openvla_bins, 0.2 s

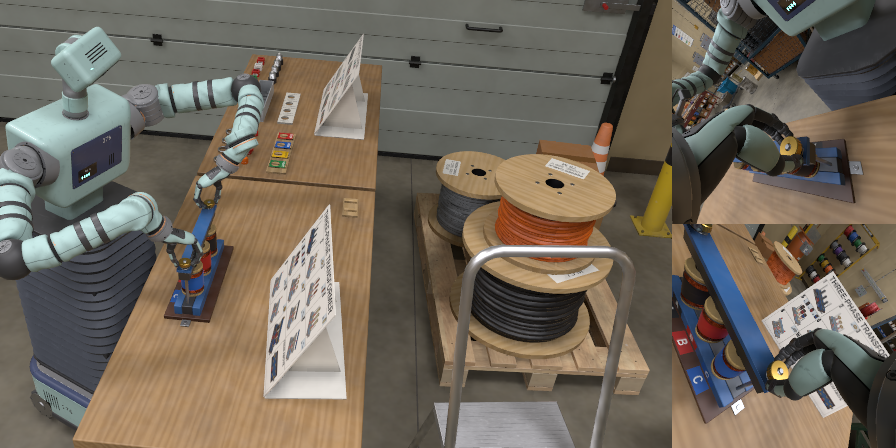R -374 93 1719, -6 82 58, 94 -15 30, 24, tips 13 21 104, 20 57 105, 5 57 106. L -354 -60 1938, -6 81 58, 85 -26 46, 24, tips 14 -21 104, 20 -57 105, 5 -57 105. Base. Camera 2085, 6 -82 -58

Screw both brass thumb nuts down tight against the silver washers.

128 129 128 132 73 90 82 128 125 128 128 129 128 128 130 128 128 128 128 134 70 87 81 128 130 128 128 127 128 128 127 128 128 128 128
